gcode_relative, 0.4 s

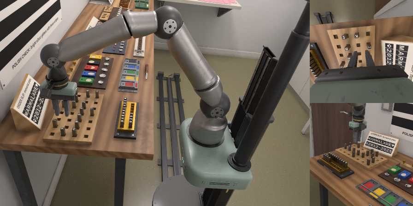R 610 75 82, 0 0 -100, 100 0 0, 23. Base. Camera 351 772 687, -8 -79 -60, -99 1 11

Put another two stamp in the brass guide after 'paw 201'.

G91 G1 X25.7 Y5.9 Z-10.7
